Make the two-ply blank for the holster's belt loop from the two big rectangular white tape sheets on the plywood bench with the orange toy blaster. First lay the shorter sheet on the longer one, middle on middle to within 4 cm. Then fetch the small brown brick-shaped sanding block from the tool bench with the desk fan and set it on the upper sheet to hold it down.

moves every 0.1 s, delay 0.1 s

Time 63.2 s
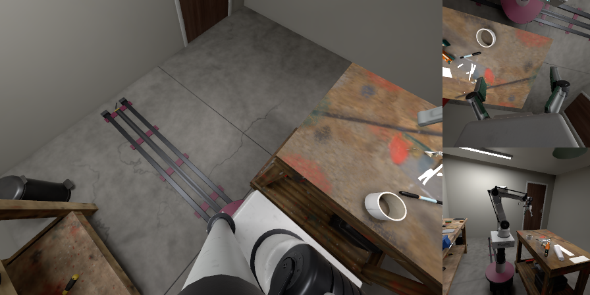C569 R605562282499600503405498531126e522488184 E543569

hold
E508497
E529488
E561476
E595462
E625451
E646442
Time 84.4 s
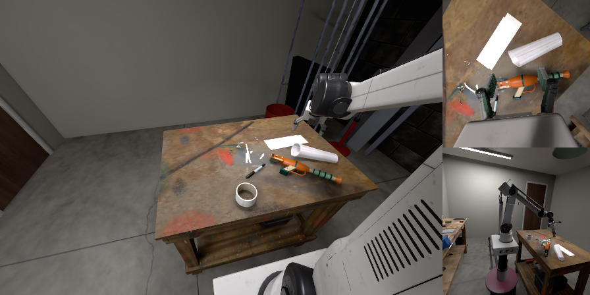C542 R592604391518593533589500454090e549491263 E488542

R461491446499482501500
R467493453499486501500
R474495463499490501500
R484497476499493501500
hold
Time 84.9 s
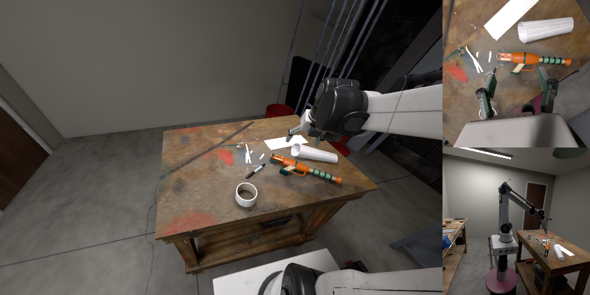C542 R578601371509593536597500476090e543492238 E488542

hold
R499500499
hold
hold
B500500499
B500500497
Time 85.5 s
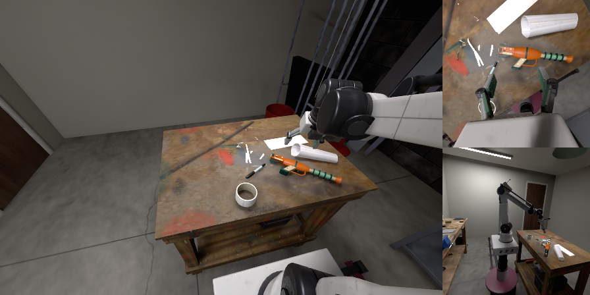C542 R576600367507593535598500479090e542492234 E488542

B500500493
B500500488
B500500484
B500501480
B500501477
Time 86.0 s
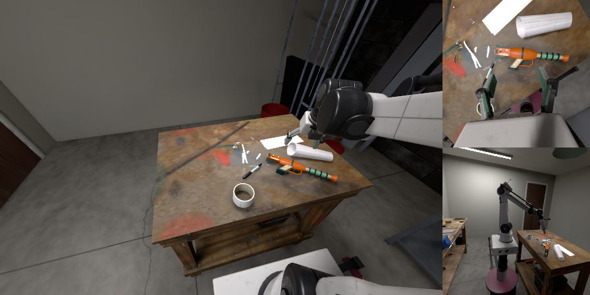C542 R576600368507593535598501479090e542492234 E488542

B500502473
B500502469
B500502465
B500503461
B499504457
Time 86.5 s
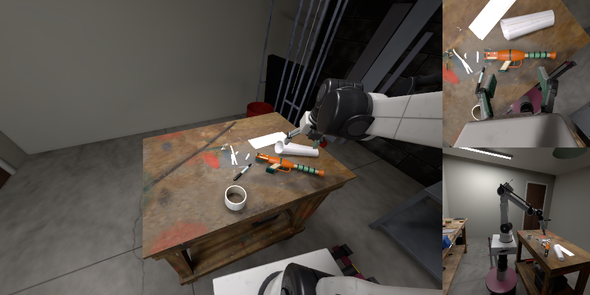C542 R576600368507593535598501479090e542492234 E488542

B499505454
B499506451
B498507447
B497508443
B497510440
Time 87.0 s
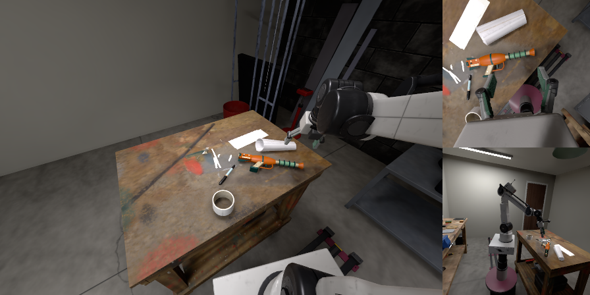C542 R576600368507593535598501479090e542492235 E488542

B496512438
B495513435
B493514432
B492515429
B490517426
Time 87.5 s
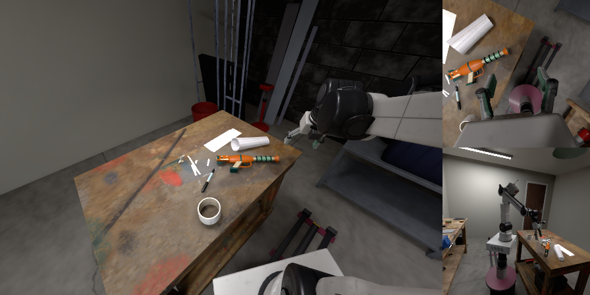C542 R576600367507593535598501479090e543492234 E488542

B488519423
B485520421
B483520420
B480521418
B478521416
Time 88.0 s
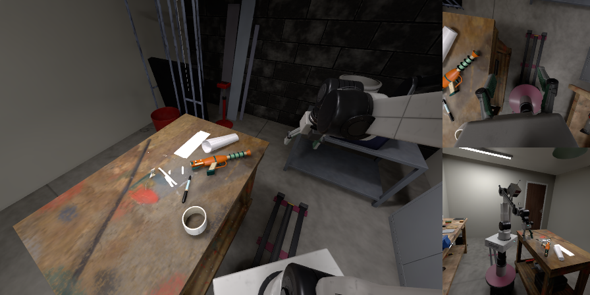C542 R576600368507593535598501479090e543492235 E488542

B475521414
B472521412
B469520411
B466519410
B464517409
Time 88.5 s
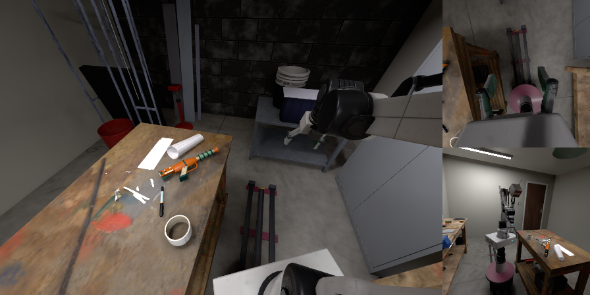C542 R576600368507593535598501479090e542492236 E488542

B462516408
B460513408
B459510407
B458508407
B457506407
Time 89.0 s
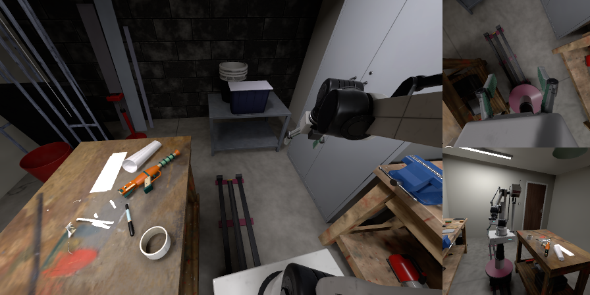C542 R576600368506593535598501479090e541492236 E488542

B457502407
B457499407
B458497407
B459494408
B461491409
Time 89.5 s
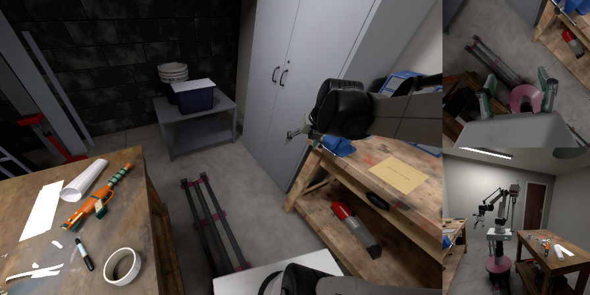C542 R576600368507593535598501479090e541492236 E488542

B463489410
B465488411
B467486412
B470484413
B473483415
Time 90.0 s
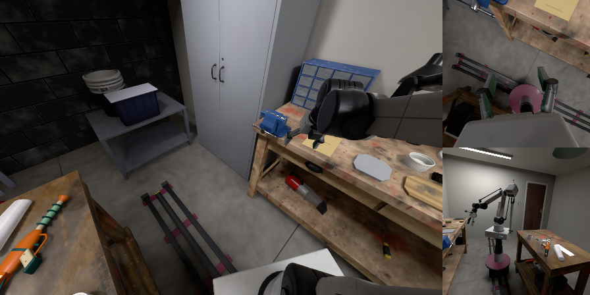C542 R576600368507593535598501479090e541492235 E488542

B476484417
B478484419
B481483421
B484483423
B486485426
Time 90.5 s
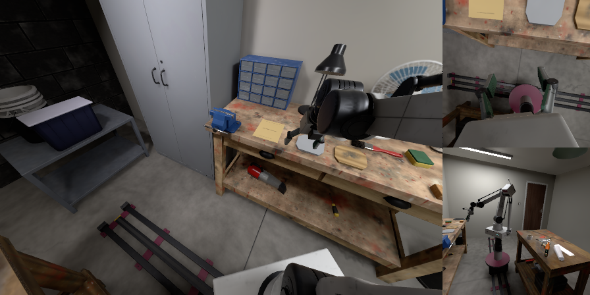C542 R576600367507593535598501479090e541492235 E488542

B488486428
B490486431
B492487434
B494489437
B495491440
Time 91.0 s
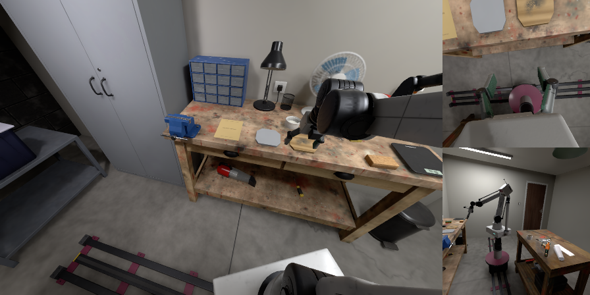C542 R576600368507593535598501479090e541492234 E488542

B496492443
B497493446
B498494449
B498495453
B499495457
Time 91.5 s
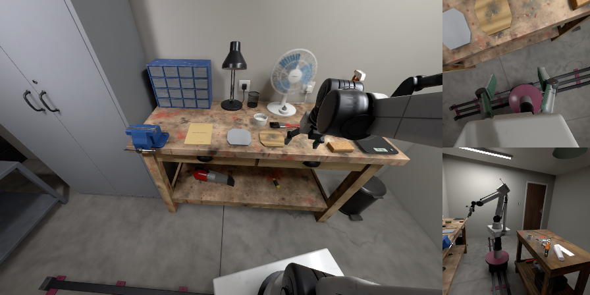C542 R576600368507593535598501479090e542492234 E488542

B499496460
B499497464
B500498468
B500499472
B500499475
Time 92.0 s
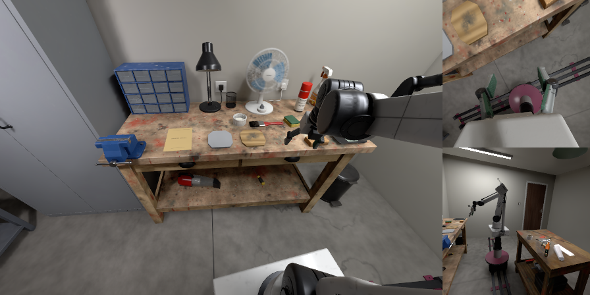C542 R576600367507593535598501479090e542492234 E488542

B500499479
B500500483
B500500488
B500500492
B500500496
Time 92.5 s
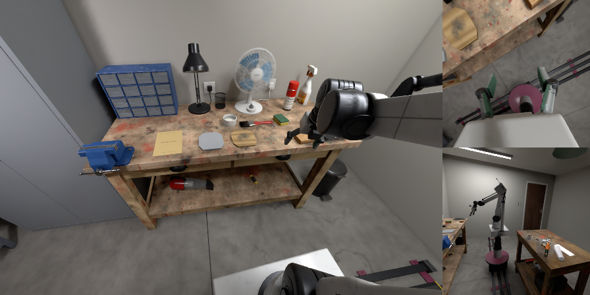C542 R576600367507593535598501479090e542492234 E488542

hold
hold
hold
hold
hold
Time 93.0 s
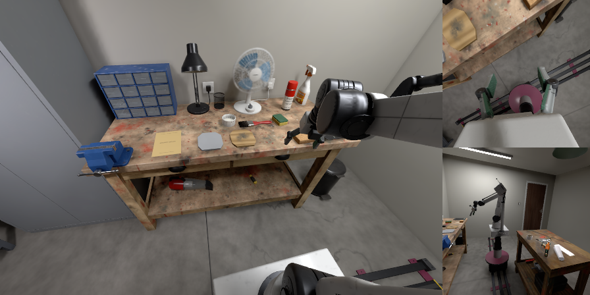C542 R576600368507593535598500479090e542492234 E488542

hold
R507504512500504500496
R515508525500509499500
R525512540501515499500
R530515549501520499500
R532516552502523499500
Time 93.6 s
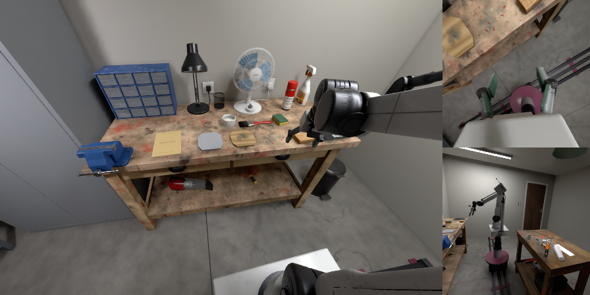C542 R579602373510593535596500472086e544491242 E488542

R532516552502525498500
R531515550502526498500
R529514548502526498500
R529514547501526498500
R528515546501526498500
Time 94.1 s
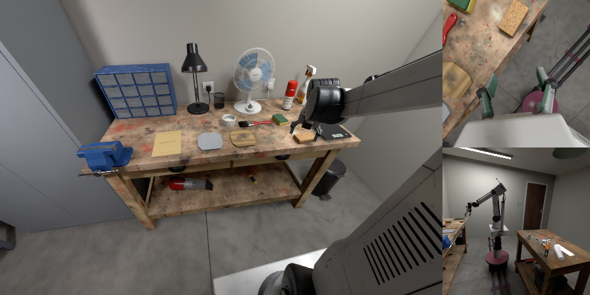C542 R591608393522592531582500443086e550492267 E488542

R529514546501526498500
R529515546502526498500
R530515548502526498500
R531517550502526498500
R533523550502524498500
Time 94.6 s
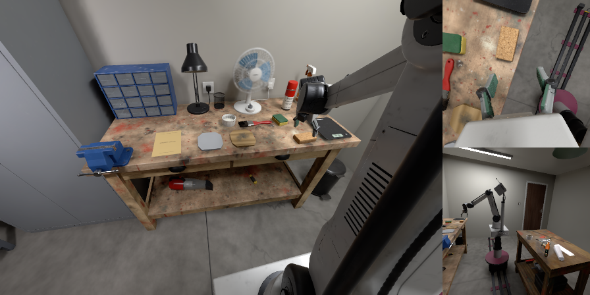C542 R602614411534591523557499418086e556498290 E488542

R533529546501522498500
R529533534501516498500
R522532521501510499500
R513523510
R507513504501502500500
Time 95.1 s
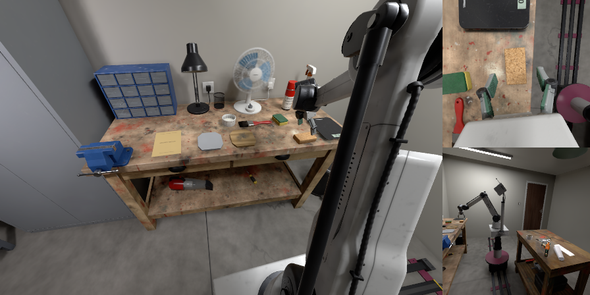C542 R613624427541590514533499406086e561509312 E488542

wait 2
R500500500
hold
R500501500
R501509501500503500500
R502518502500505500500
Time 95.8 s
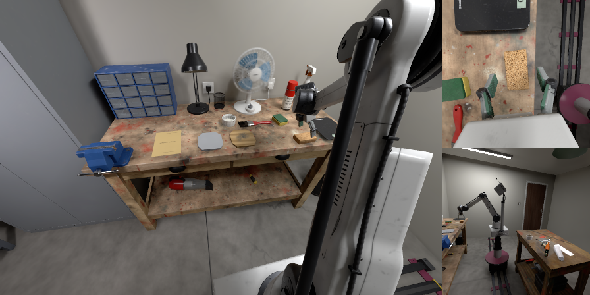C542 R615627428541590514531500405086e563511315 E488542

R504525503500506500500
R505528502499505500500
R506526502
R505523501
R504516501
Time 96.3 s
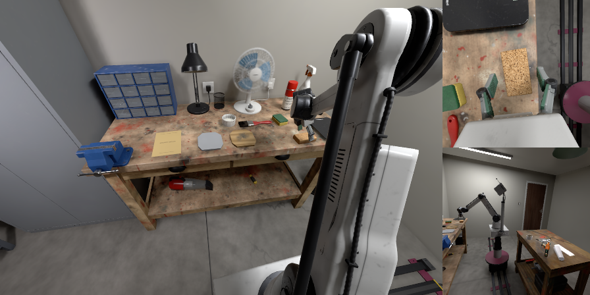C542 R616636429542590511526500403086e564516320 E488542

hold
hold
R500501500
hold
hold
R500500500500500500466
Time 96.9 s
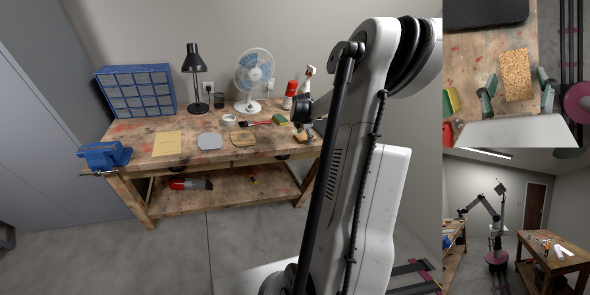C542 R617640430542590510525500403086e565518322 E488542

hold
hold
hold
hold
hold
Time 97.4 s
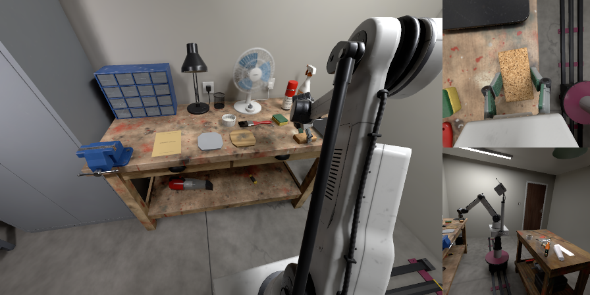C542 R617640430542590510525500403061e565517322 E488542

hold
hold
R499492500
R497478499
R493460497500499500500
R488444494500497500500
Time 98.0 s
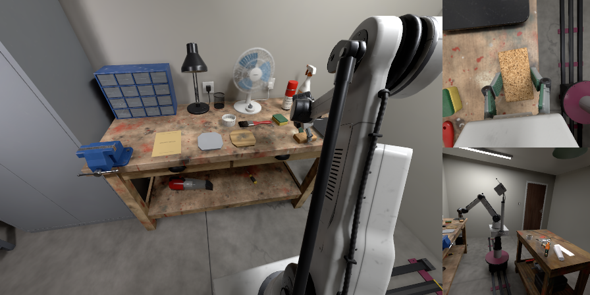C542 R617638429542590510525499403060e565517321 E488542

R481437487500492500500
R474438478500485500500
R467448469500479501500
R462460462499476501500
R460473459499474501500
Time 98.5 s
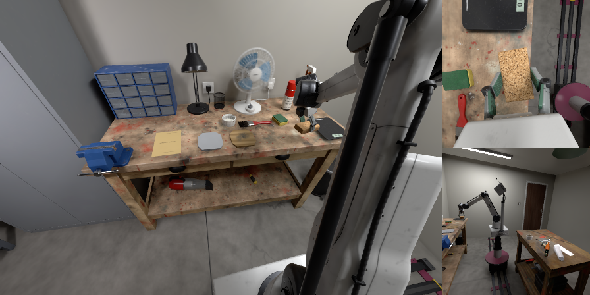C542 R610616424540590515537499407060e559505305 E488542

R460482458499474501500
R461488458499473502500
R462490458498473502500
R462492458498473502500
R463492459498474501500
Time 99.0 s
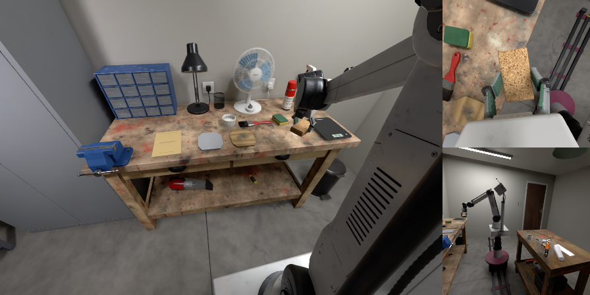C542 R595608408531591527567499426060e553495282 E488542

R462492459498474501500
R462492459498474502500
R461491458499473502500
R459491456499473502500
R458491454499474502500
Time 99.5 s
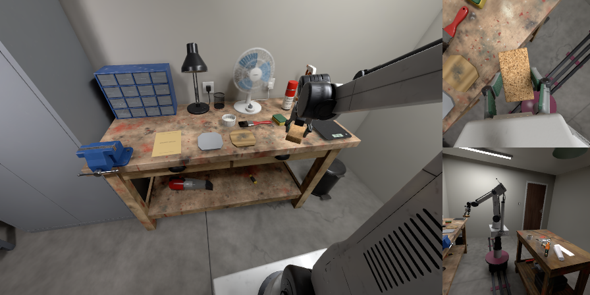C542 R580605392519592533589499454060e548491261 E488542

R456490451498475502500
R458491454498478501500
R464492459499482501500
R473495471499487501500
R485497483
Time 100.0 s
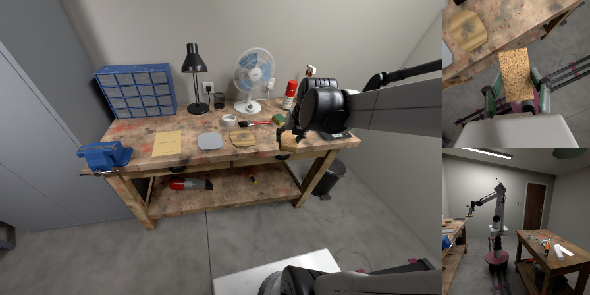C542 R564601374506593536599499484060e545492238 E488542

hold
hold
hold
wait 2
B500500502
B500500506
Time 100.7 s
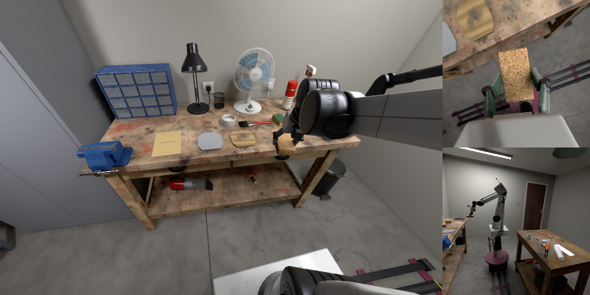C542 R561600369503593536600500491060e544493233 E488542

B500501511
B500501515
B500502519
B500502523
B500502528
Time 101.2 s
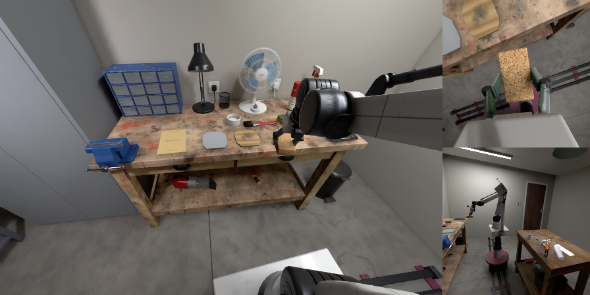C542 R561600369503593536600500491060e544493233 E488542

B500503532
B501504537
B501505541
B501505544
B501506548
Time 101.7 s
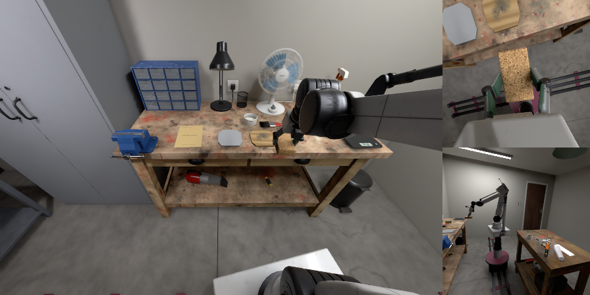C542 R561600369503593536600500491060e544493232 E488542

B502507552
B503508556
B503509559
B504511562
B505512566
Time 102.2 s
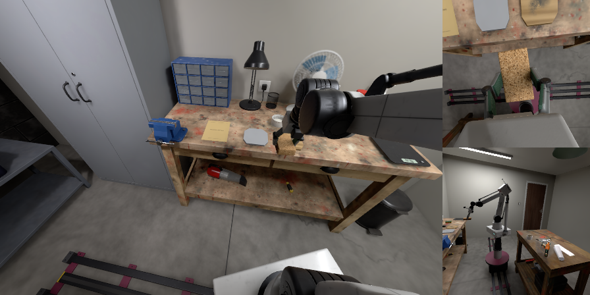C542 R560600369503593535600500491060e544493232 E488542

B506513569
B508514572
B510515574
B511516577
B513517580
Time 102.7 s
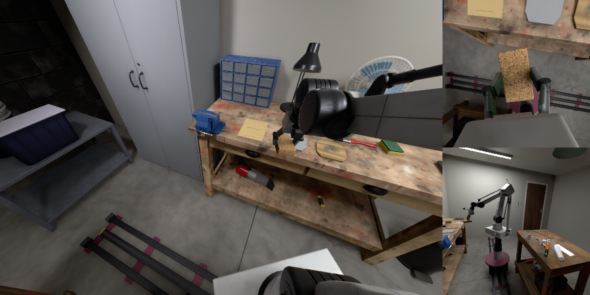C542 R560600369503593535600500491060e544493232 E488542

B515517582
B517518584
B519518586
B522517587
B524516588
